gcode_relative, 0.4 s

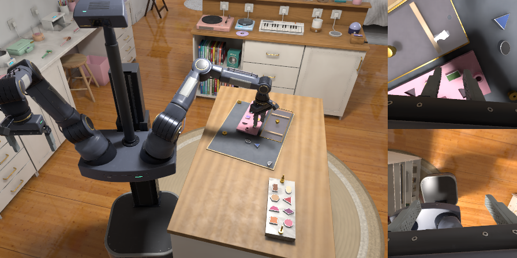R 395 -203 1284, 0 0 -100, 0 -100 0, 110. L -115 667 957, -1 0 -100, 52 -85 -1, 36. Base. Camera 1144 317 1983, -76 1 -65, 2 100 -1

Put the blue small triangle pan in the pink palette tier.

T1 G91 G1 X0.4 Y0.0 Z-0.1
T2 G91 G1 X89.3 Y-15.3 Z-8.3 A-0.3 B0.2 C-3.3 S36.0
